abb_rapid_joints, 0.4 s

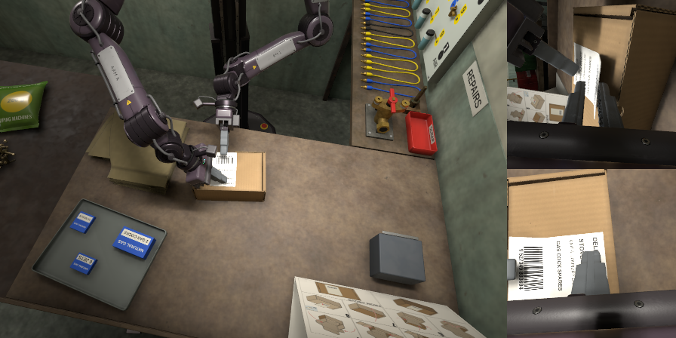R joints 59 29 -73 54 -57 9 27, 600 -107 97, 11 57 -81, 98 -19 0, 0. L joints 26 8 -86 80 52 -44 -58, 509 -91 105, 87 -17 -47, -46 9 -88, 14. Torso joints 891. Base. Camera 992 -100 857, -47 10 -87, 16 99 3
T_ROB_R: MoveAbsJ [58.7,28.8,-72.6,54.2,-57.4,9.3,26.9], vmax, fine, tool0;
T_ROB_R: g_MoveTo 0.0;
T_ROB_L: MoveAbsJ [25.6,8.3,-86.4,79.7,51.6,-43.9,-57.6], vmax, fine, tool0;
T_ROB_L: g_MoveTo 14.0;
Set_torso [890.6];
Set_base [0.0,0.0,0.0];

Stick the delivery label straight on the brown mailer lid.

T_ROB_R: MoveAbsJ [58.6,28.3,-73.0,53.4,-57.3,9.3,26.6], vmax, fine, tool0;
T_ROB_L: MoveAbsJ [24.9,11.6,-89.8,85.8,56.5,-46.1,-60.4], vmax, fine, tool0;
T_ROB_L: g_MoveTo 17.0;
Set_base [0.0,0.1,0.0];
